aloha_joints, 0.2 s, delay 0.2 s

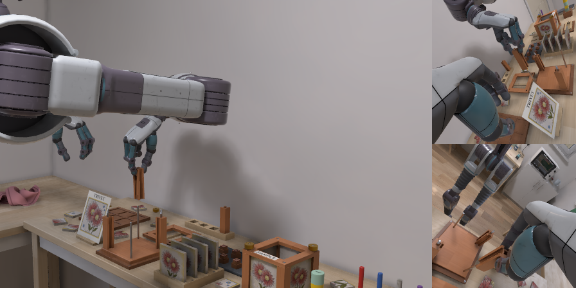R joints 90 -2 -91 70 119 -95 -115, 539 246 252, -1 14 -99, -100 -7 0, 7, tips 21 39 153, 24 75 155, 9 56 78. L joints 133 111 -129 121 104 -51 -40, 434 475 271, 13 -12 -98, -71 68 -17, 36, tips 22 -30 153, 34 -86 155, 9 -86 154. Torso joints 562. Base. Camera -369 -1225 652, 63 76 -18, 77 -64 2
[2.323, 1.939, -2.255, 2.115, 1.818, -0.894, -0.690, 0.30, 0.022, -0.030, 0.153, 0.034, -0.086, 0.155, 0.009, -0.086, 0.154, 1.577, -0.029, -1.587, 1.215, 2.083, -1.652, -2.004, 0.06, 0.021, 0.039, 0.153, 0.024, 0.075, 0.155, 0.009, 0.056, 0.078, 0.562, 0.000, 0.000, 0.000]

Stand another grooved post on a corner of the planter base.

[2.323, 1.941, -2.254, 2.115, 1.819, -0.895, -0.692, 0.31, 0.022, -0.030, 0.153, 0.034, -0.086, 0.155, 0.009, -0.086, 0.154, 1.567, -0.043, -1.595, 1.202, 2.073, -1.670, -2.028, 0.00, 0.022, 0.044, 0.152, 0.025, 0.070, 0.154, 0.009, 0.055, 0.079, 0.562, 0.000, 0.000, 0.000]
